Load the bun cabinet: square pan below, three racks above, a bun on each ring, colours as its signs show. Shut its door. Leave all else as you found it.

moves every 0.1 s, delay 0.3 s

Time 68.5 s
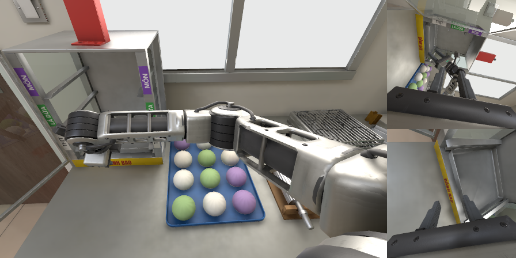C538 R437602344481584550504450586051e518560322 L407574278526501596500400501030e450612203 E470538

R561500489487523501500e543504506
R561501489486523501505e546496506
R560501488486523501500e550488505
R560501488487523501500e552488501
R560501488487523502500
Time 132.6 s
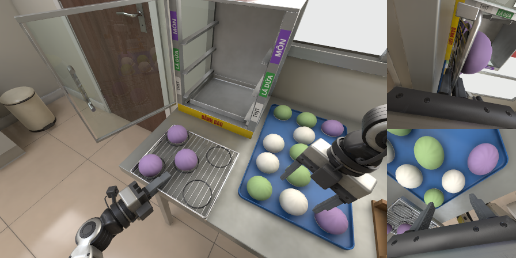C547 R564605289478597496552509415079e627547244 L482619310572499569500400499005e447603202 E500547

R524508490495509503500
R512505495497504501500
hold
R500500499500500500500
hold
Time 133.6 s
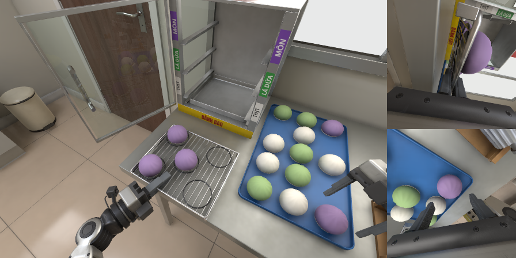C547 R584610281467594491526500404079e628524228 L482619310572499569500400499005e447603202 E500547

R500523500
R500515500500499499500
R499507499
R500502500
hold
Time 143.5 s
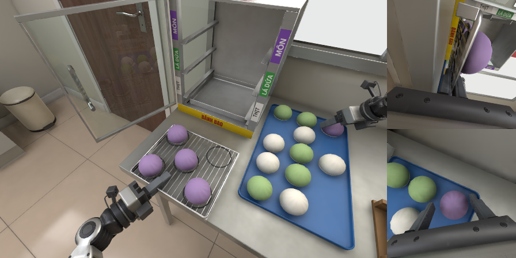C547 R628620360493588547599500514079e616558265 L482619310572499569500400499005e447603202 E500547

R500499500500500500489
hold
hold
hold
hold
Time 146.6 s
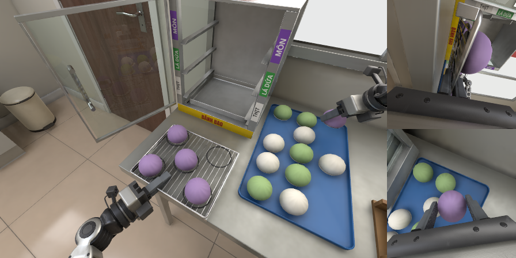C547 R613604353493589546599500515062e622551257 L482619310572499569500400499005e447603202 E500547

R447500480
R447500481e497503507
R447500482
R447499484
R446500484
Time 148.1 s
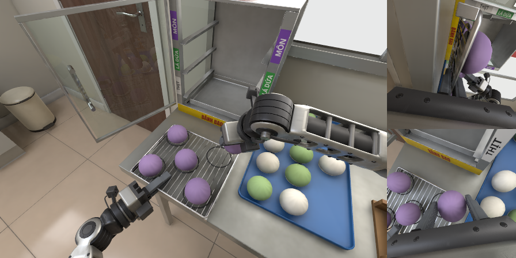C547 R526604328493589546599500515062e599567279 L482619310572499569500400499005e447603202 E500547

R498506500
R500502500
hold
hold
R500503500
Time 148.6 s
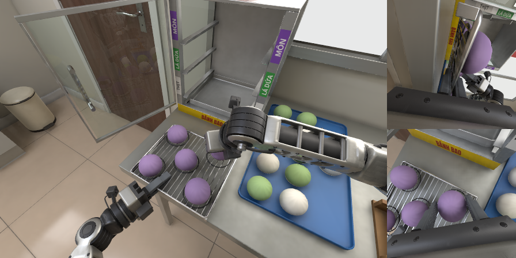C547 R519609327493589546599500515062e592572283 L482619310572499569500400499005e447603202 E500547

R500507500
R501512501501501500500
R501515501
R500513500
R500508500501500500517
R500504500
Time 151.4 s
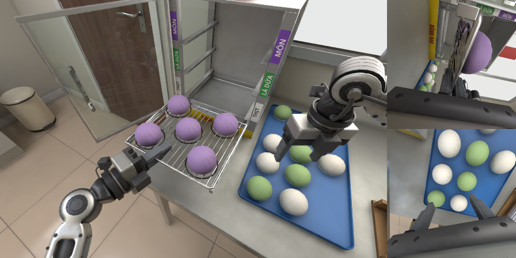C547 R563596308500600501600500499079e618555263 L484591318572500569501400500005e443605209 E500547

L504451512e507503542
L504454512e496501545
L504459512e494498542
L504466510e500495536
L503475507
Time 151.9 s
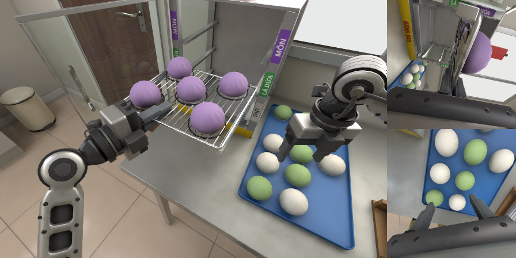C547 R564596308500600500600500499079e618555263 L487565325572500569500400500005e447608229 E500547

L502484504
L500491502
hold
hold
hold
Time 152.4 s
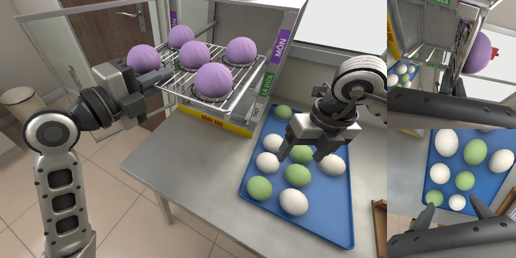C547 R564596308500600500600500499079e618555263 L488550329572499569500400499005e446607247 E500547

L504498505502500498500
L508498512503500497500
L513498522503500498500
L516499529e502494520
L519498532502500498500e497492524
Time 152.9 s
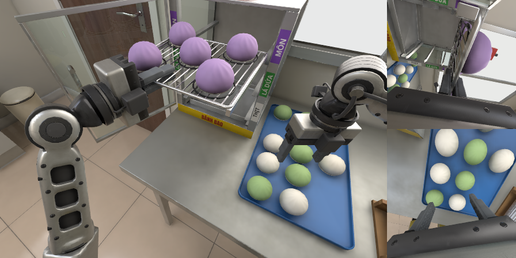C547 R564596308500600500600500499079e618555263 L490549331572498569499400498005e447606248 E500547

L520498533
L520498534
L520498534
L519498534
L519497533
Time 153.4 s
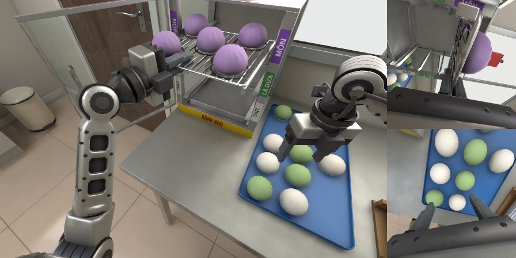C547 R564596308500600500600500499079e618555263 L499549348572496569498400497005e449603259 E500547

L519497533
L520497534
L520498534
L519498533
L517497529501500499500
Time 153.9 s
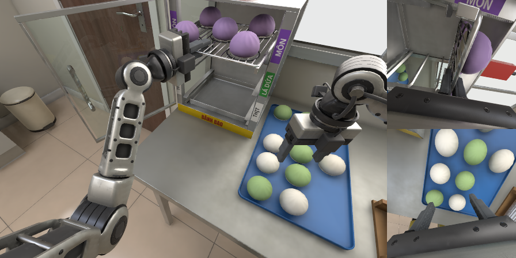C547 R564596308500600500600500499079e618555263 L510549367572496569498400497005e455595272 E500547

L515497525
L512498520e501483516
L509500516501500499500e495486514
L504502510e495492509
L502503504499500500517
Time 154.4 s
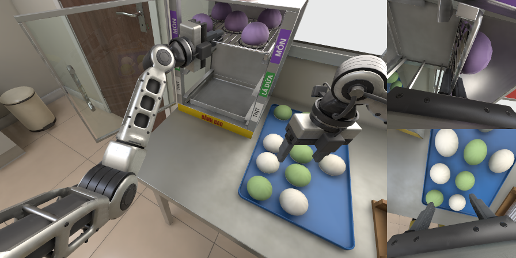C547 R564596308500600500600500499079e618555263 L521549383573497569498400497005e459584284 E500547

hold
hold
hold
hold
hold
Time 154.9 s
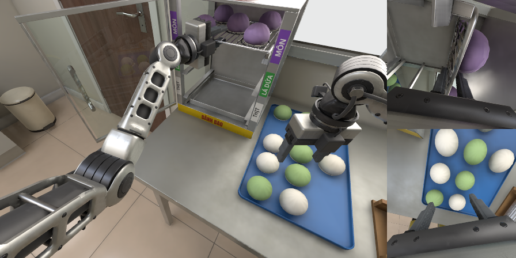C547 R564596308500600500600500499079e618555263 L523550387573498569499400498022e458580288 E500547

hold
hold
L499501501
hold
L500501501
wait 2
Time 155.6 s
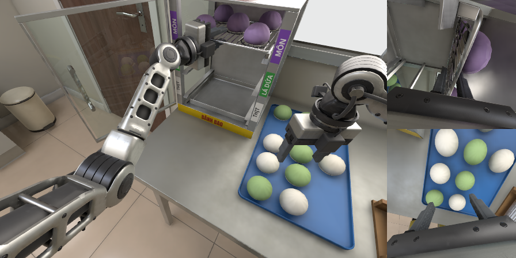C547 R564596308500600500600500499079e618555263 L523551387573498569499400498022e458580288 E500547

hold
L494500494
L488500488
L479501481
L472501474500499500503
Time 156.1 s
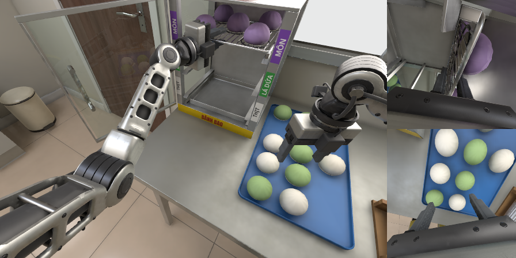C547 R564596308500600500600500499079e618555263 L522551387573498569499400498022e458580288 E500547

L467506470500498500500
L464511470500496500505
L460519472500492500500
L458526473500490500500
L456529474500488500500
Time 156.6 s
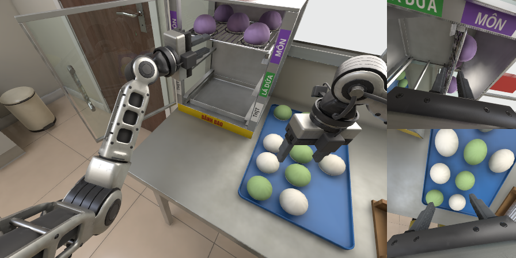C547 R564596308500600500600500499079e618555263 L508553374571498571499400498028e451590279 E500547

L455530474500488500500
L455530474500487500500
L455531473499487500503
L455531473499487500500
L454530473500487500500
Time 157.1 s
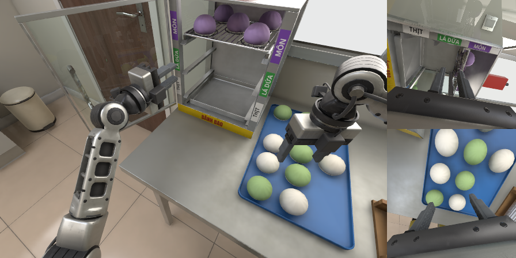C547 R564596308500600500600500499079e618555263 L484567360555498584499400498028e443604256 E500547

L455530474500488500500
L458528475500489500500
L468522481500491500500
L479515488500493500500
L489507494
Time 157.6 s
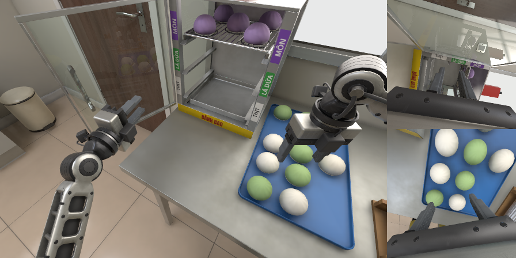C547 R564596308500600500600500499079e618555263 L460584345534499594500400499031e437608228 E500547

L496502498
hold
hold
hold
hold
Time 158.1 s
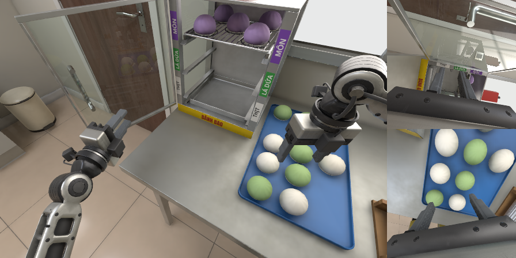C547 R564596308500600500600500499079e618555263 L452589340526499596500400499031e434606217 E500547

B499500498
B498500493
B495500485
B492500477
R501500499 L501500500 B489500470
B487501463
B484501456
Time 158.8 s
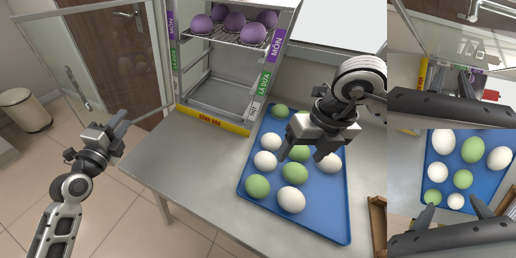C547 R564596308500600499600500499079e618555263 L452589340526499596500400499031e434606217 E500547

B482501449
R501499499 B480501443
L501500500 B479501437
B477501433
B475502429
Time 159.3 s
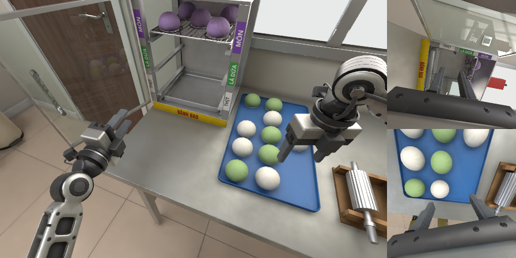C547 R564596308500600500600500499079e619555262 L452589341526499596500400499031e434607217 E500547

B474502425
B473502422
B472502420
B471502418
R500500499 B471502418
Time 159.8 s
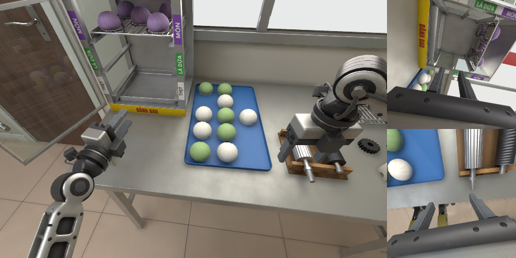C547 R564596308500600500600500499079e619554262 L452589341526499597500400499031e434607218 E500547

B472502418
L500500500 B472502419
B472502420
B473502423
B475502426
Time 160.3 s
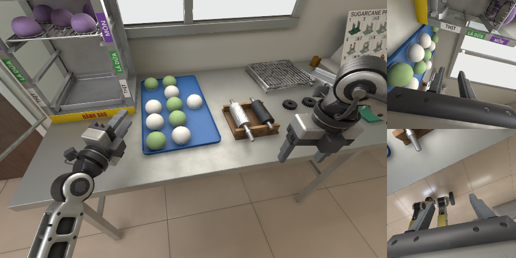C547 R565596307500600500600500499079e619554262 L452589341526499597500400499031e434607218 E500547

B476502429
B477502433
B478501439
R499500501 B481501445
L499500500 B483501451
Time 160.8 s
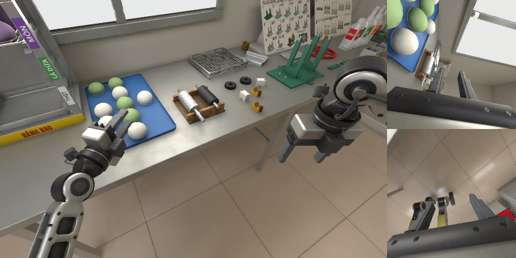C547 R565596307500600500600500499079e619554262 L452589341526499597500400499031e434607218 E500547

B485500457
B487500464
B490500471
B493500479
L499500500 B496500487
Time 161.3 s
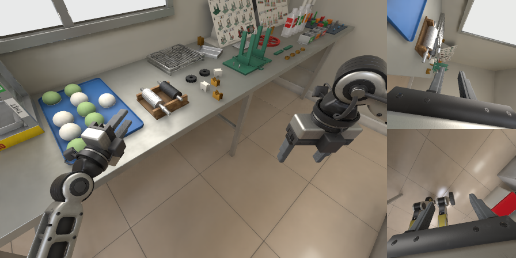C547 R564596308500600500600500499079e619555262 L452589341526499597500400499031e434607218 E500547

R499500501 B498500494
hold
hold
hold
hold
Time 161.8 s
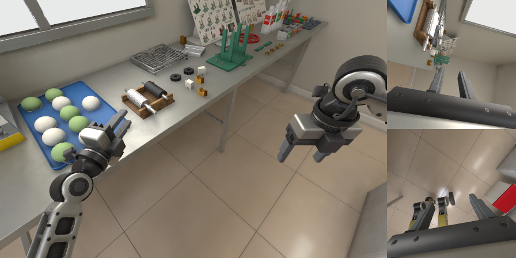C547 R564596308500600500600500499079e618555263 L452589341526499597500400499031e434607218 E500547

B502500498
B510500490
B522500478
R501501501 B534499466
L501501502 B545498455
B553497447
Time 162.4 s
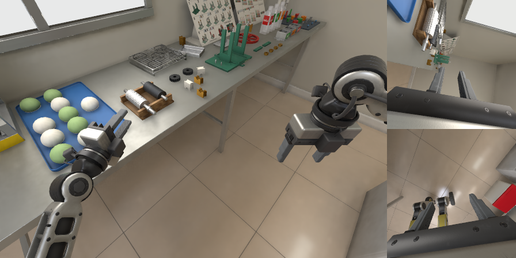C547 R564596308500600500600500499079e618555263 L452589341526499596500400499031e434607218 E500547

B559497441
B563497437
L501500500 B564496435
B562496437
B559496441
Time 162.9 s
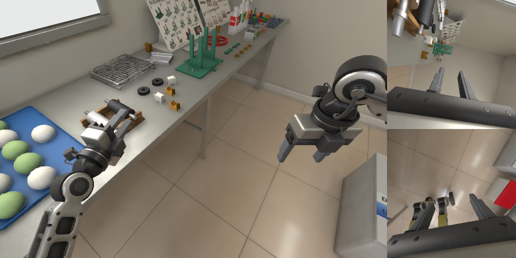C547 R564596308500600500600500499079e619555263 L452589341526499596500400499031e434607218 E500547

B553497446
B545498454
B535499464
L499499499 B524499475
B512500487
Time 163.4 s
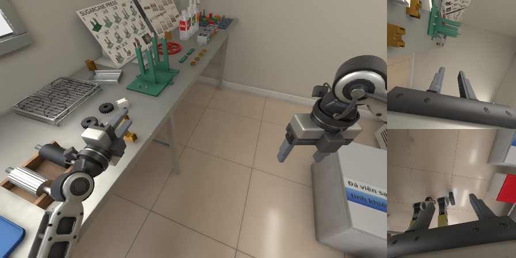C547 R564596308500600500600500499079e619555262 L452589341526499597500400499031e435607217 E500547

L498499498
R499499499
L500500499
hold
hold
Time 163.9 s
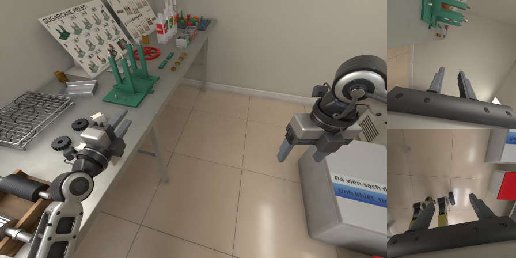C547 R564596308500600499600500499079e618555262 L452589341526499597500400499031e434607217 E500547

hold
E502500
E508500
E513500
E513500
hold
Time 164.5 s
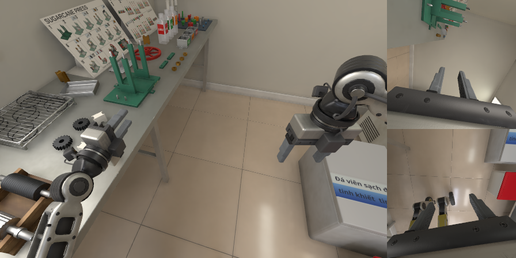C547 R564596307500600500600500499079e619555262 L452589341527499596500400499031e434607218 E500547

hold
hold
hold
hold
hold
L492501502499498498496
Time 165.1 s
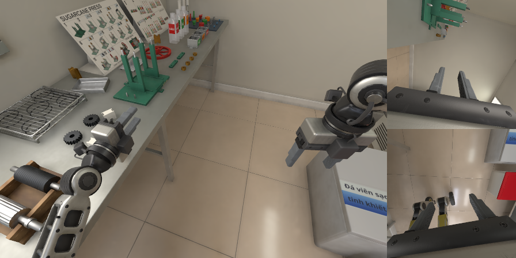C547 R568596304500600500600500494079e620555256 L458589343532499595500400499031e433607221 E503547

L481502506497495496491
L468503510494491494500
L456504514492488492500
L448505516491486490500
L444506516491484489500
L443506516490484489500e509501529
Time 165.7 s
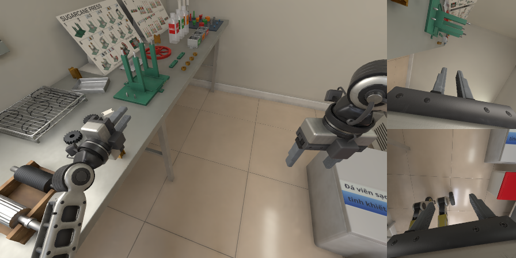C547 R568596304500600500600500494079e620555256 L448590346522503597492400505022e437607223 E503547

L443506516490484489500e501500533
L442506516490483489500e503498538
L443507516490483489500
L444506516491484489500
L444507515491484489500
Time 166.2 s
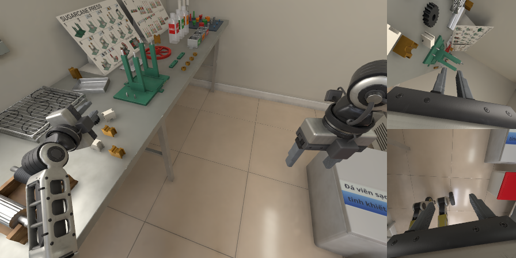C547 R568596304500600500600500494079e620555256 L417593355496519598469407517022e444608237 E503547

L447508514490485489500
L451510512491486491500
L461515510494489494500
L473521507496493496500
L483526504
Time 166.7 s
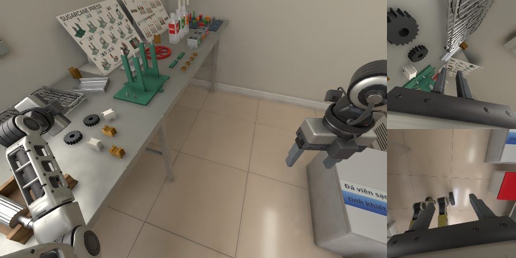C547 R568596304500600500600500494079e620555256 L387597364475539588445419520022e442604260 E503547

L490527503499499500500
L495522502
L497513501
L498506500
hold
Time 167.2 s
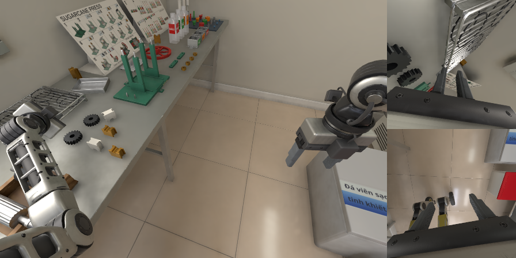C547 R568596304500600500600500494079e620555256 L376610367470546584438424520022e437601267 E503547

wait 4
L501499499
hold
hold
hold
L496504502
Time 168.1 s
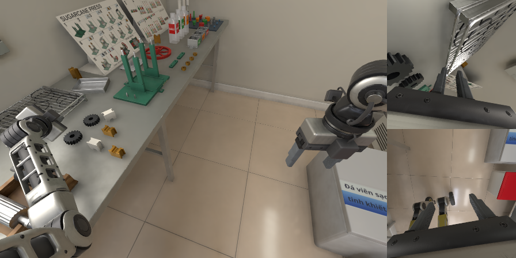C547 R568596304500600500600500494079e620555256 L375612367469546584439423519022e437601266 E503547

L491508504500499500500
L487509506
L487509506501499500500e487497503
L487507505e487497502
L489504503e489497503
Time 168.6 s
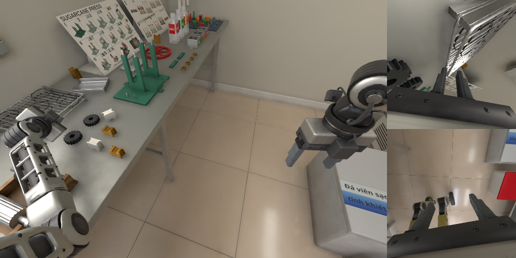C547 R568596304500600500600500494079e620555256 L373614368469546583439423519022e435600267 E503547

L492502503e492497503
L495502502500500500478
hold
L498502500
hold
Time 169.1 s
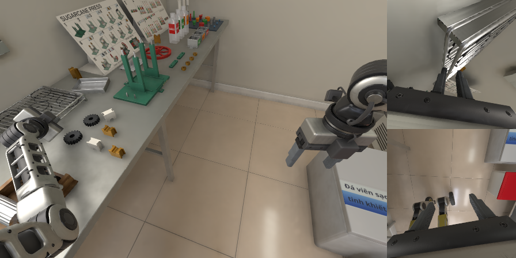C547 R568596304500600500600500494079e620555256 L367617371468545584438423518022e429599268 E503547

L500500500
L501496499500500501500
L503490499501500503500
L504481499501500505500
L505472499502500505500
L505465499
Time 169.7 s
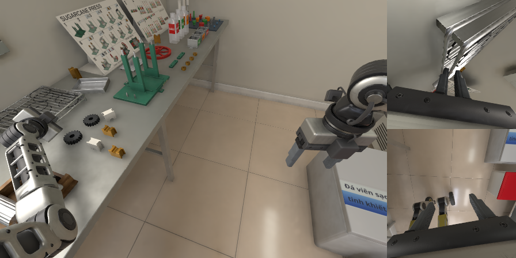C547 R568596304500600500600500494079e620555256 L366616370467544584440422518014e429599268 E503547

L505461499500500498500
L504457499498500493500
L504456499497500489500
L503456499496500485500e488480525
L502458499495500482500
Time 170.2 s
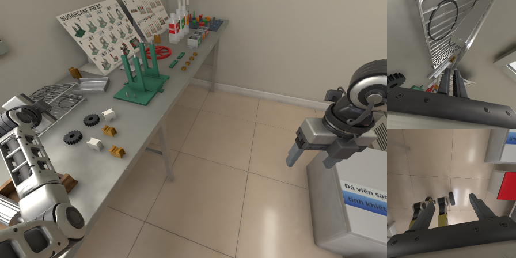C547 R568596304500600500600500494079e620555256 L369601370465540584445418516008e433598270 E503547

L503461500495500480500
L504466500494501478500
L503472499493501478500
L503478498494500479500
L502486499495500484500
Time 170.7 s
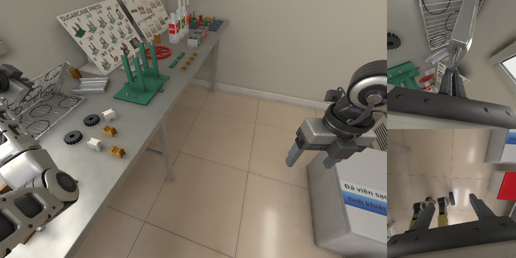C547 R568596304500600500600500494079e620555256 L371578369478555580424438522005e427587284 E503547

L502492500497500490500
L501496499499500496500
hold
hold
hold
